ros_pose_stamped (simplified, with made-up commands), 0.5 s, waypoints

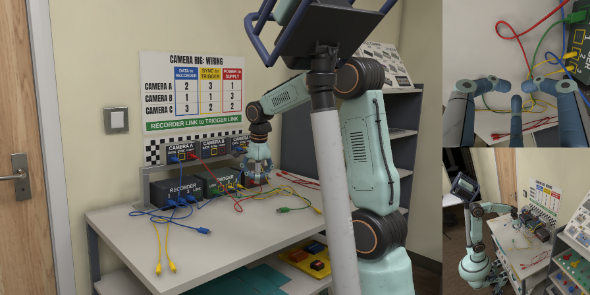R 417 -31 952, 15 -11 -98, 72 -67 18, 18, tips 0 -18 133, 15 9 132, -15 9 132. Base. Camera -403 773 1296, 77 -61 -20, -62 -79 0
pose: {position: {x: 0.4168, y: -0.0305, z: 0.9516}, orientation: {x: 0.912, y: 0.400, z: 0.046, w: 0.078}}
gripper: {position: 0.0184}
thumb: {thumb_x: 0.0000, thumb_y: -0.0175, thumb_z: 0.1328}
index: {index_x: 0.0146, index_y: 0.0086, index_z: 0.1324}
middle: {middle_x: -0.0145, middle_y: 0.0089, middle_z: 0.1321}
base: {forward: 0.0000, left: 0.0000, turn_left: 0.000}

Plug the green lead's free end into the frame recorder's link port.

pose: {position: {x: 0.3454, y: -0.0913, z: 0.9433}, orientation: {x: 0.773, y: 0.617, z: 0.106, w: -0.102}}
gripper: {position: 0.0186}
thumb: {thumb_x: 0.0000, thumb_y: -0.0172, thumb_z: 0.1326}
index: {index_x: 0.0148, index_y: 0.0088, index_z: 0.1325}
middle: {middle_x: -0.0152, middle_y: 0.0082, middle_z: 0.1325}
